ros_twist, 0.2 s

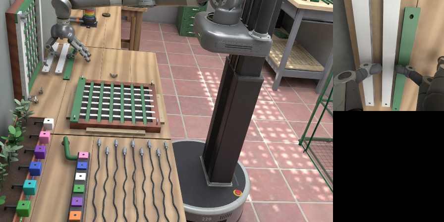R 756 -216 795, 2 -1 -100, -100 -1 -2, 30, tips 0 -28 158, 30 124 157, 0 25 160, -30 124 157. Base. Camera 512 1468 1600, -16 -83 -54, -99 10 13

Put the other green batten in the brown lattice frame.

twist: {linear: {x: 0.000, y: 0.000, z: 0.000}, angular: {x: 0.00, y: 0.00, z: 0.00}}
gripper: {position: 0.021}
thumb: {thumb_x: 0.000, thumb_y: 0.022, thumb_z: -0.001}
index: {index_x: 0.000, index_y: 0.000, index_z: 0.000}
middle: {middle_x: 0.000, middle_y: -0.025, middle_z: 0.000}
ring: {ring_x: 0.000, ring_y: 0.000, ring_z: 0.000}
cmd_vel: {linear: {x: 0.000, y: 0.000}, angular: {z: 0.00}}
